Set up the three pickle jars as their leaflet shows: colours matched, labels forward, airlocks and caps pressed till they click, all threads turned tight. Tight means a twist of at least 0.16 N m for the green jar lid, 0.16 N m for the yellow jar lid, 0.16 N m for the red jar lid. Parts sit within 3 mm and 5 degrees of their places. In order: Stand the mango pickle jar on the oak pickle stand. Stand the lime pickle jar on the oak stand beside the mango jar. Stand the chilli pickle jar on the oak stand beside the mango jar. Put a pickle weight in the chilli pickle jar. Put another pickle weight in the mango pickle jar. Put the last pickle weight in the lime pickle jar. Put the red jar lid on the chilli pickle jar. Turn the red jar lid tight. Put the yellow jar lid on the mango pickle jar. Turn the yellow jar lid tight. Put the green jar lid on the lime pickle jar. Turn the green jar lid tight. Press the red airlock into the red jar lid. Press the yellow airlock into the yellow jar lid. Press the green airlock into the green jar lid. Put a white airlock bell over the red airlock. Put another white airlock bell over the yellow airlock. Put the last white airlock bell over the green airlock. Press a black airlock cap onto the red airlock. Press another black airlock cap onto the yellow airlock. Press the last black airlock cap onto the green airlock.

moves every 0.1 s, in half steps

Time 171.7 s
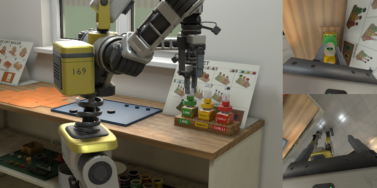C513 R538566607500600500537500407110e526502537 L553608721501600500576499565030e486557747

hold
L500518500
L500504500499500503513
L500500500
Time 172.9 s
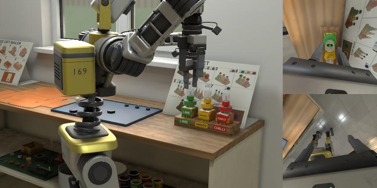C513 R539566608500600500537500407110e525503537 L552601722500600500576500565043e486554747

L461468529500498500491
L432484550
L409502566500496500500
L397518575500492500500
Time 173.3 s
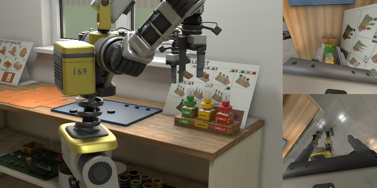C513 R538566608500600500537500407110e526503537 L539598732500600500574500567034e471553754

L396524576500490500500
L396526576498488501500
L396526576498486501500
L394526577501486502500
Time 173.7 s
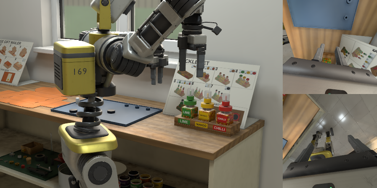C513 R538566608500600500537500407110e526503537 L514604751500600500567500574034e445553758

L394526577501486502500
L396526576500486500500
L396526576500486500500
L394526577500486500500
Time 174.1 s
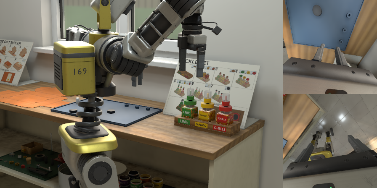C513 R538566608500600500537500407110e526503537 L491610768500600500559500581034e422550754

L394526577501486502500e429488472
L396528576501486502500
L397528575500488500500
L394528577500490500500
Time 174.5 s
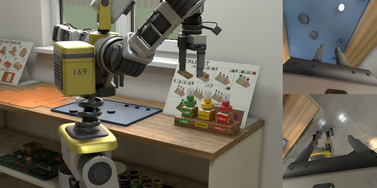C513 R538566608500600500537500407110e525503537 L468616785500600500551500586034e409547748

L396528576500490500500
L406532570
L419534560501496502500
L445532541e501508502
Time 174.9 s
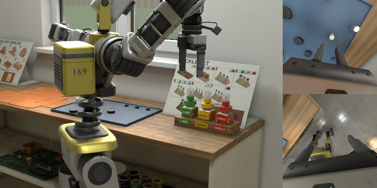C513 R538566608500600500537500407110e525503537 L448623799500600500547500588034e405545746

L471526521
L491514508
hold
L500500500
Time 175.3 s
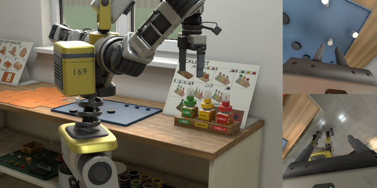C513 R538566608500600500537500407110e525503537 L446626801500600500547500588034e406546746

L500500500
L500502500
L500510500
L500520500
L500534500
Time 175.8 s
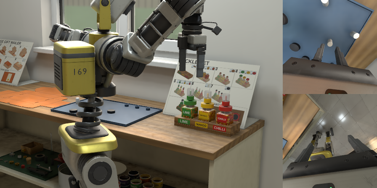C513 R538566608500600500537500407110e525503537 L446629801500600500547500588034e406547747

L500542500
L500536500
L500526500
hold
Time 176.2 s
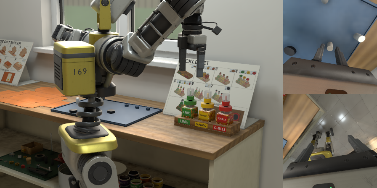C513 R538566608500600500537500407110e525503537 L446636801500600500547500588034e409548748

hold
L500500500
L500500500500500500481
hold
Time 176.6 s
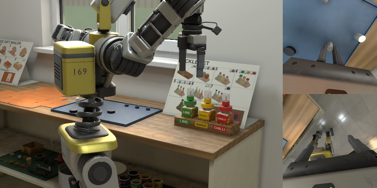C513 R538566608500600500537500407110e525503537 L446636801500600500547500588019e409548748

hold
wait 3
L500484500
L503468498
L518458487
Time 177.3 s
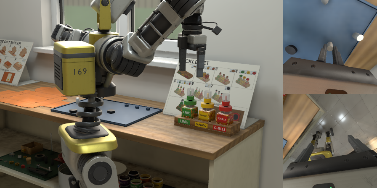C513 R538566608500600500537500407110e525503537 L447632801500600500547500588019e408547748

L538454474
L566452453
L586454437e501506502
L596458429
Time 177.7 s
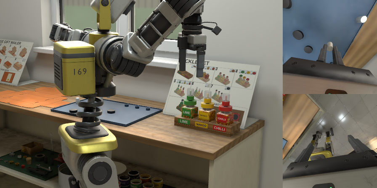C513 R538566608500600500537500407110e525503537 L459622791500600500547500588019e407546747

L600460429
L602464428
L602464428
L601464426
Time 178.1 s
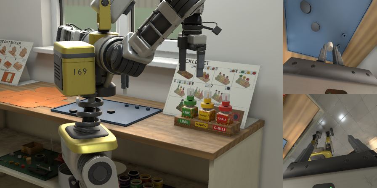C513 R538566608500600500537500407110e525503537 L481614775500600500547500588019e414548751

L601464426
L602464428
L602462428
L600462429
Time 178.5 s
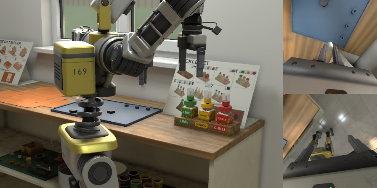C513 R538566608500600500537500407110e525503537 L503606759500600500547500588019e431552757

L600464429e603504515
L602464428e610498507
L602464428e614494497
L601464426
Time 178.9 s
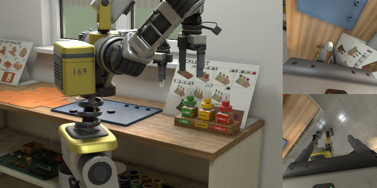C513 R538566608500600500537500407110e525503537 L525598743500600500547500588019e455552758

L599464427
L600462429
L602462428
L601464426
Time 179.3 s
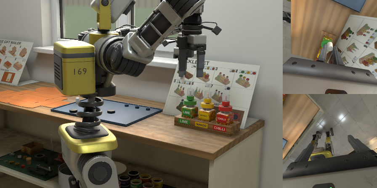C513 R538566608500600500537500407110e525503537 L547589727499600500547500588019e481549750

L601464426
L602464428
L602466428
L600478429
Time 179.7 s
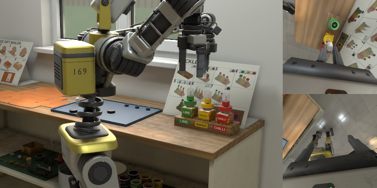C513 R538566608500600500537500407110e525503537 L569581710499600500547501588019e503543733

L597494431
L580520443
L560546459
L535552480
